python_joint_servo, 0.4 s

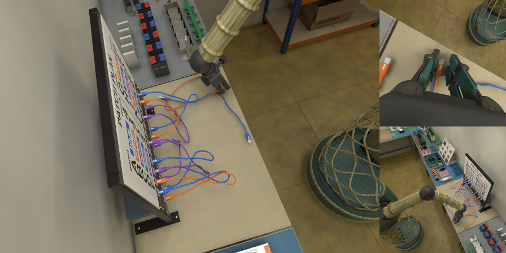R joints 128 24 -12 91 -18 -55 -14, 657 -544 851, -38 -1 -93, -3 100 0, 25. Torso joints 631. Base. Camera 981 39 1757, -11 -46 -88, -89 43 -12
arm.servo_j([2.240, 0.420, -0.203, 1.586, -0.318, -0.968, -0.236])
arm.gripper.move(0.025)
torso.move(0.631)
base.move(0.000, 0.000, 0.000)

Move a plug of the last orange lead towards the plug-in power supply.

arm.servo_j([2.239, 0.420, -0.202, 1.585, -0.318, -0.969, -0.236])
arm.gripper.move(0.000)
